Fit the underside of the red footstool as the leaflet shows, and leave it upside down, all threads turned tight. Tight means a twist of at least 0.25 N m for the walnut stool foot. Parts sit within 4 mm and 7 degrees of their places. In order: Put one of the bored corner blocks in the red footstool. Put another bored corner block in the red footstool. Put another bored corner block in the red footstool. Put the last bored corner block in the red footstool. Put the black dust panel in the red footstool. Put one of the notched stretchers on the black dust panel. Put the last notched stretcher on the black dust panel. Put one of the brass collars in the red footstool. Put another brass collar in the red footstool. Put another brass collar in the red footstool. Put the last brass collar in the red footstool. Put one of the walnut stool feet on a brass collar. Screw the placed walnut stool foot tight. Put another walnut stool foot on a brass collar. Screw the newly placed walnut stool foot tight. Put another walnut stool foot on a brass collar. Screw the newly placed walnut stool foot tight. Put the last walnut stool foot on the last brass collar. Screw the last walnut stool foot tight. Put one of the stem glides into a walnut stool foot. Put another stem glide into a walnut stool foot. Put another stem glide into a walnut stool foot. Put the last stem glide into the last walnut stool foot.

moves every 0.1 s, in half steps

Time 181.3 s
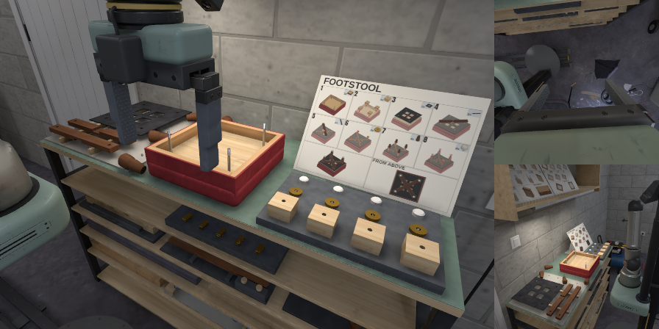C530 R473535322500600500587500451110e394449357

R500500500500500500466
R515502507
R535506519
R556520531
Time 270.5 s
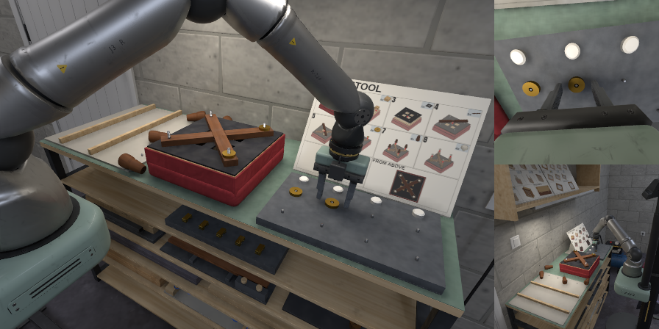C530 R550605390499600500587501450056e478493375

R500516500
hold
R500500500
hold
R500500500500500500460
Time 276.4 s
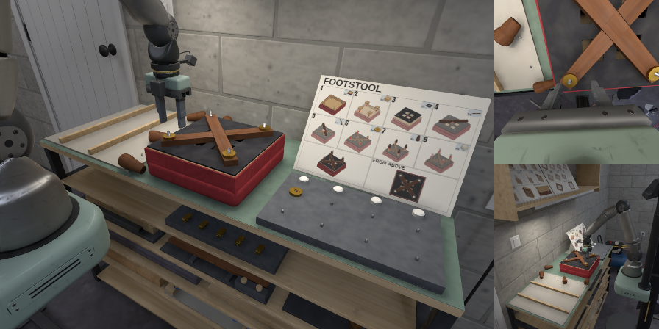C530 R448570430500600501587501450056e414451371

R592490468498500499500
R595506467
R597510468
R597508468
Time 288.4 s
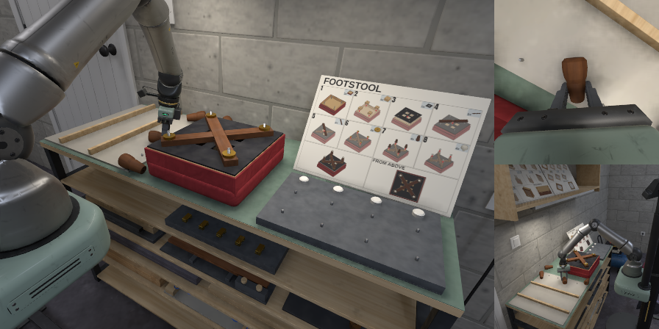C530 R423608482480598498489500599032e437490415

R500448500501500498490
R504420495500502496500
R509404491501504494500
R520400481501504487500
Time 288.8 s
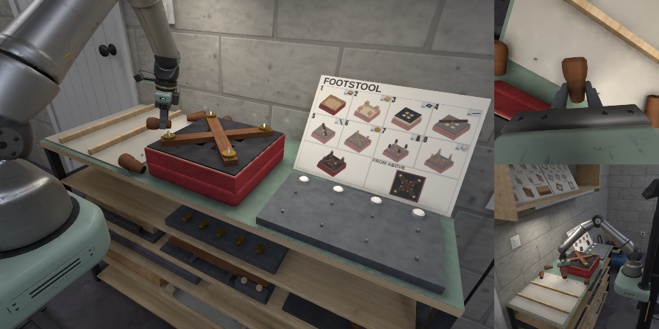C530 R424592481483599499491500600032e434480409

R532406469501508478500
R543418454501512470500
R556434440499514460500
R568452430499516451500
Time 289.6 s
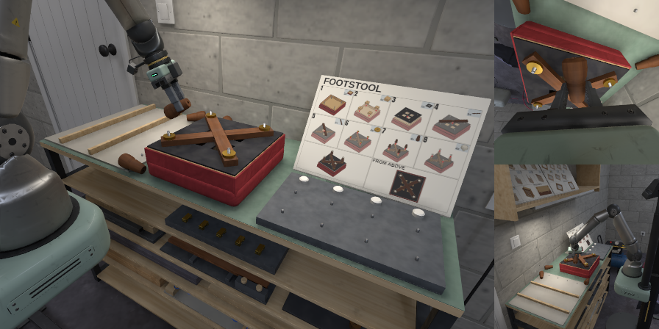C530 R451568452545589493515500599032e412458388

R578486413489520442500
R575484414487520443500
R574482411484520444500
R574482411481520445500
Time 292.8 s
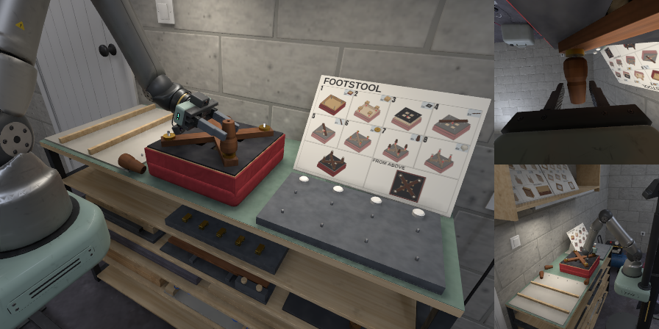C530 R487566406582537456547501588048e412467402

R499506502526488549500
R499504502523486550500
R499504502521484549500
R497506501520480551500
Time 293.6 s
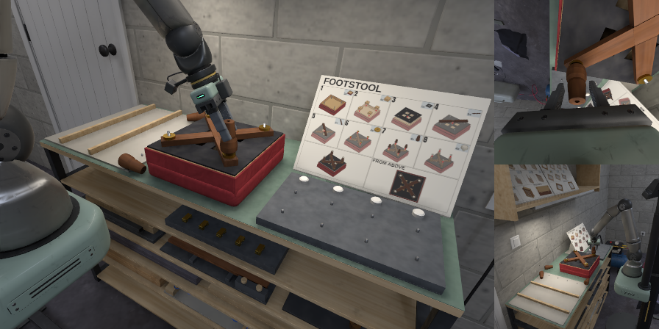C530 R487568407538592493516501599048e418450366

R496504500506470545500
R495504502502466547500
R495504502498460552500
R495502502499468539500
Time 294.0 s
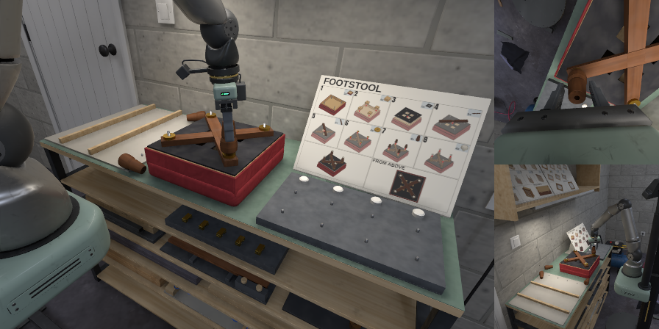C530 R486569407504600500489501599048e428452363

hold
hold
hold
R501500498500500500460
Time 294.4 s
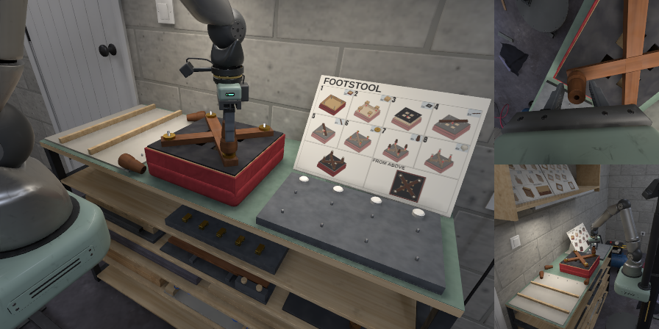C530 R485569407500600500486500599047e430453363

R501500498500500500460
R500500500500500500466
hold
hold
R501500498500520500500
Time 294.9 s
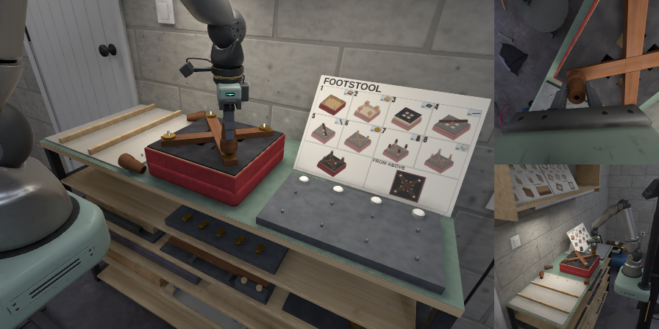C530 R485569407500600500488500599033e430453363

R501500498500550500500
R501500498500574500500
R500500500500592500500
R500500500500602500500
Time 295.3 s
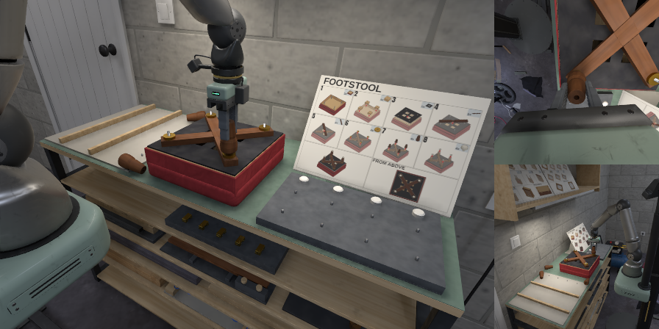C530 R485569407500600500548500588033e429453365

R500500500500604500500
R500500500500602500500
R500500500500602500500
R500500500500604500500
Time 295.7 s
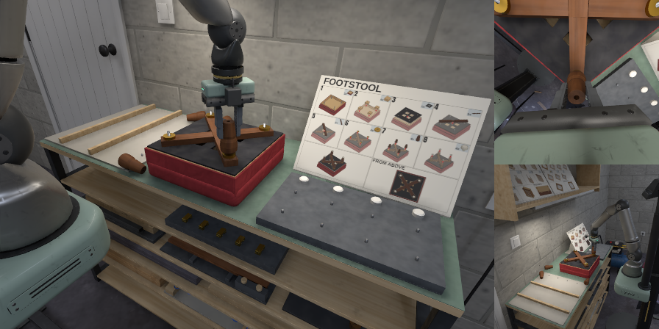C530 R485569407500600500596500527033e428453367

R500500500500604500500
R500500500500604500500
R500500500500602500500
R502500501501602498500e486502516
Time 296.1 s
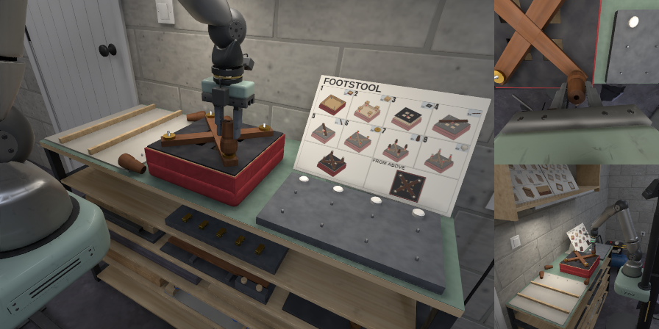C530 R485569407500600500587500450033e426453370

R502500501501602498500
R503500499500604500500
R503498499500604500500
R503498499501602498500
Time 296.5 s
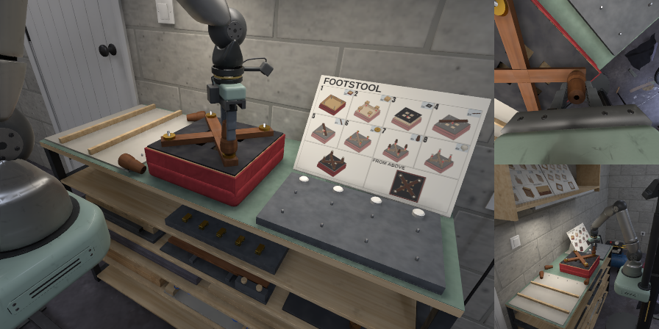C530 R485569407500600500534500406033e423454373

R503498499501602498500
R503498499500602500500
R503498499498604499500
R503498499498604499500
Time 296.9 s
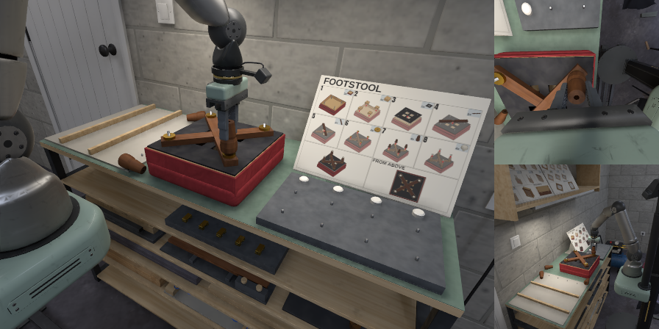C530 R485569407500600500447500415033e421454377

R501498498498604499500e482506525
R501498498498602499500
R501498498498602499500
R501498498500604500500
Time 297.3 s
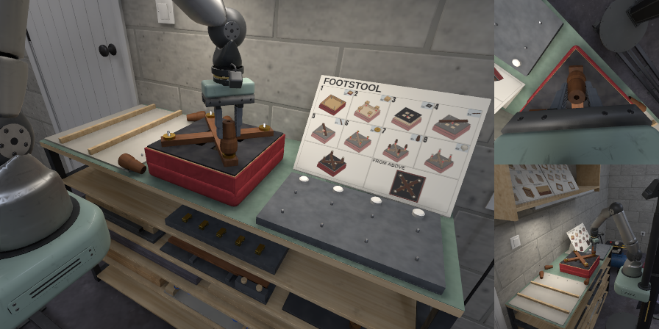C530 R485569407500600500402500478033e417456382

R501498498500604500500
R501498498498588499500
R501498498498568499500
R501498498500542500500
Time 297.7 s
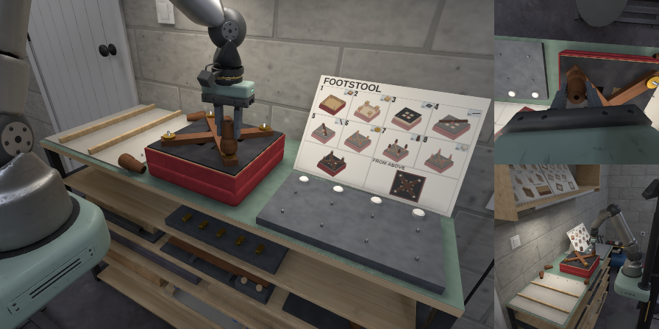C530 R485569407500600500406500535033e414458387

hold
hold
R501498498500500500510
hold
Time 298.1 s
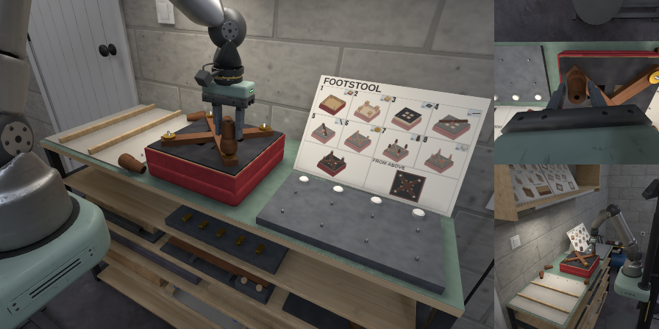C530 R486569407500600500409500541043e414458388

hold
R500500500500472500500
R500500500500436500500
R500500500500414500500
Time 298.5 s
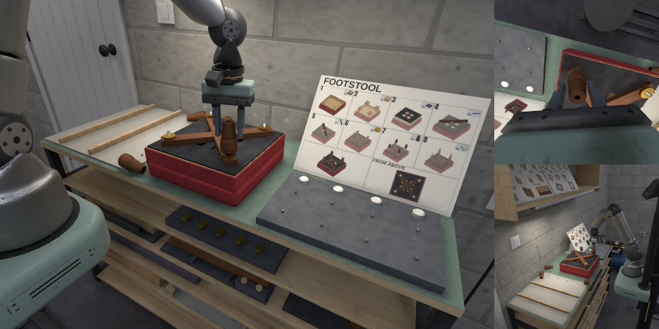C530 R486569407500600500401500510043e415457385

R500500500498402499500
R500500500500398500500
R500500500500398500500
R500500500500398500500
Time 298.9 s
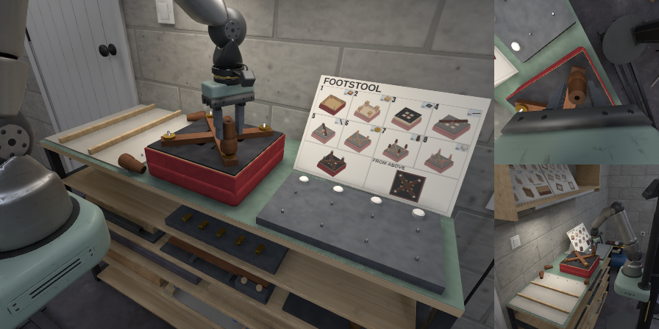C530 R486569407501600500417500445043e419455380

R497500501499396502500
R500500500500396500500
R500500500500398500500
R498500499500398500500
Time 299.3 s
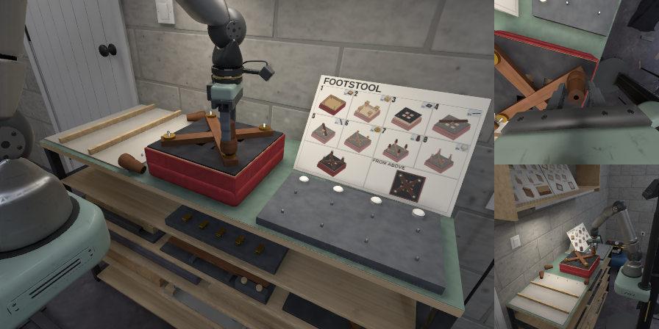C530 R485569407500600500492500400043e422454375

R500500500500398500500
R500500500500398500500
R502500501500396500500
R500500500500396500500
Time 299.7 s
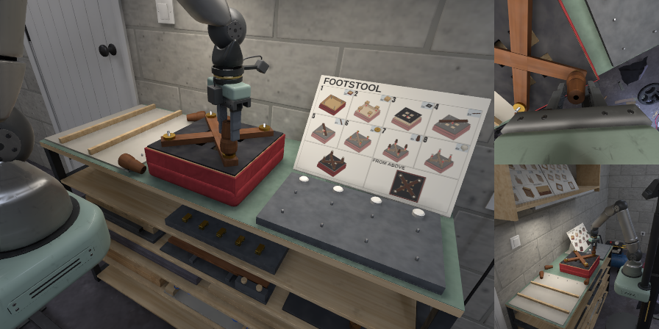C530 R486569407500600500566500425043e424453372

R500500500500398500500
R500500500498398499500
R500500500498398499500
R500500500500396500500
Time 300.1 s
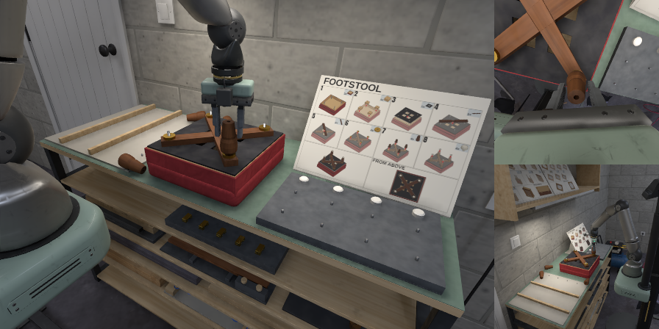C530 R485569407501600500600499495043e426453369

R500500500499398502500
R500498500500398500500
R500500500500398500500
R499500497500396500500e504500495
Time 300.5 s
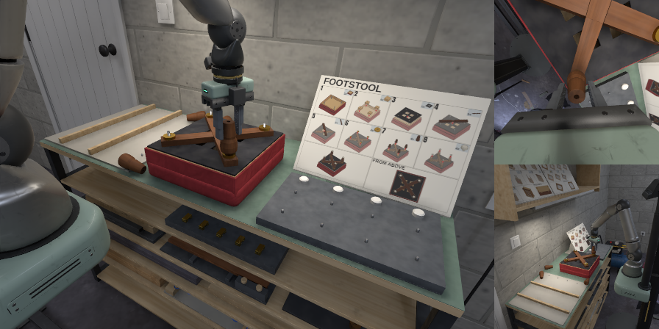C530 R486569407500600500573500568043e428453366

R500500500500396500500
R499500502500398500500
R501500498500400500500
R500500500500418500500
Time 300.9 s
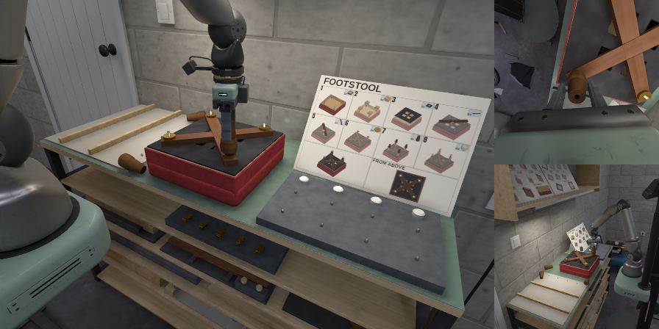C530 R485569407500600500505500600043e430453364

R500502500500444500500
R500502500500470500500
hold
hold
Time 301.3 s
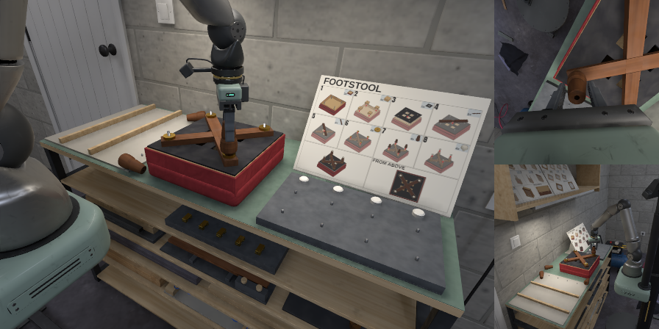C530 R485569407500600500485500599043e430453364

R500500500500500500500
hold
R500500500500500500460
R500500500500500500460
R500500500500500500465
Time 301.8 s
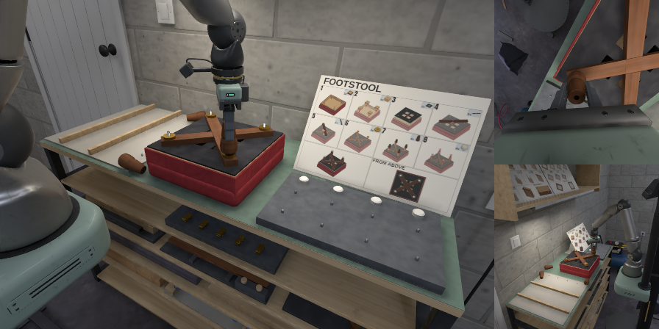C530 R485569407500600500485500599033e430453364

hold
R501500498500502500500
R501500498500522500500
R501500498500550500500
R501500498500574500500
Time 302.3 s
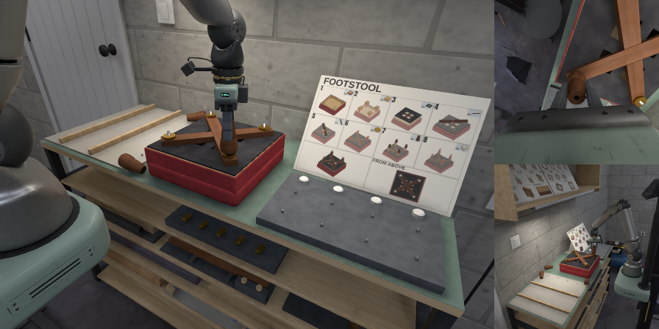C530 R485569407500600500511500599033e430453364

R501500498500594500500
R501500498500602500500
R501500498500604500500
R501500498500602500500
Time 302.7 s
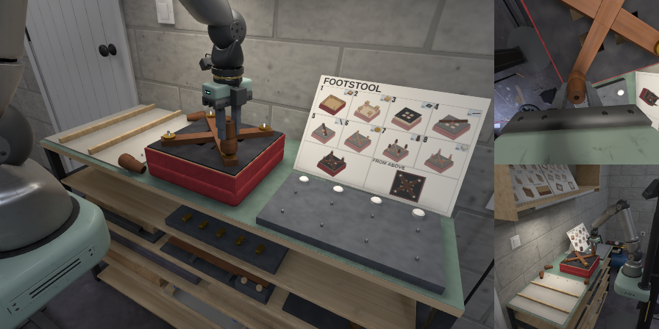C530 R485569407500600500578500563033e428453366

R501500498500602500500
R501500498500604500500
R501500498500604500500
R501500498500604500500
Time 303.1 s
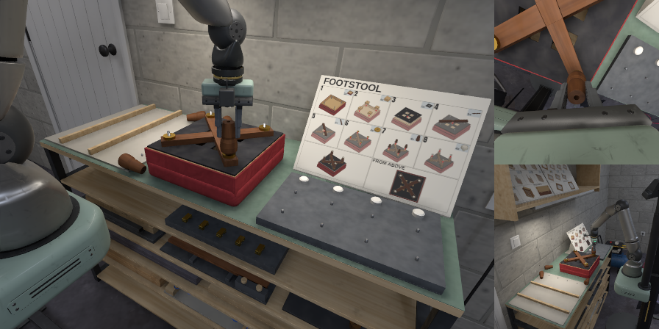C530 R485569407500600500600500499033e427453369

R501500498500604500500
R501500498500602500500
R501500498500602500500
R501500498500604500500
